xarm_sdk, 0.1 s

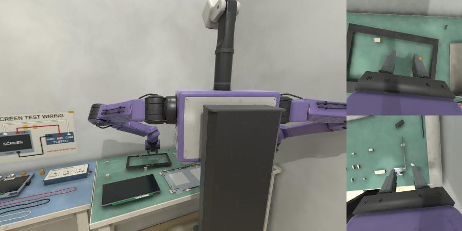R 362 -401 75, 40 16 -90, 37 -93 0, 44. L 500 297 53, 50 6 -86, 14 -99 1, 44. Base. Camera -531 214 538, 98 -6 -21, -6 -100 1
right.set_servo_cartesian([362.4, -401.1, 75.2, -179.9, -25.3, 21.5])
right.set_gripper_position(395)
left.set_servo_cartesian([500.2, 296.6, 52.9, 179.4, -30.3, 8.1])
left.set_gripper_position(400)
base.move(0.0, 0.0, 0.0)

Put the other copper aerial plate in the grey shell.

left.set_servo_cartesian([510.7, 269.9, 49.0, 179.8, -27.9, 17.1])
